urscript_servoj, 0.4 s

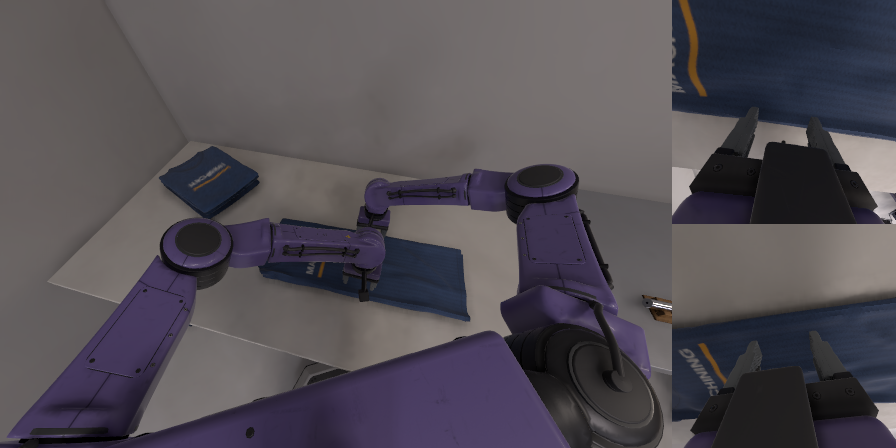R joints 92 43 57 90 -70 -69 90, 519 -245 853, 0 0 -100, -42 -91 0, 70. L joints 86 -15 63 77 -66 -76 84, 363 -154 860, 0 1 -100, -49 -87 -1, 70. Torso joints 829. Base. Head -14 54. Camera 121 -19 1535, 56 -14 -81, -25 -97 0
servoj([1.6016, 0.7590, 1.0026, 1.5707, -1.2163, -1.2052, 1.5688]) # right
rq_move(66) # right
servoj([1.5051, -0.2561, 1.1058, 1.3401, -1.1582, -1.3311, 1.4666]) # left
rq_move(64) # left
set_torso([0.829])
set_base([0.000, 0.000, 0.0000])
set_head([-0.2510, 0.9487])

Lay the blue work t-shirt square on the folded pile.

servoj([1.5810, 0.7423, 0.9888, 1.5498, -1.2333, -1.1690, 1.6023]) # right
servoj([1.4625, -0.2932, 1.0746, 1.2818, -1.1783, -1.2944, 1.4687]) # left
set_base([0.000, 0.000, -0.0002])
set_head([-0.2484, 0.9487])
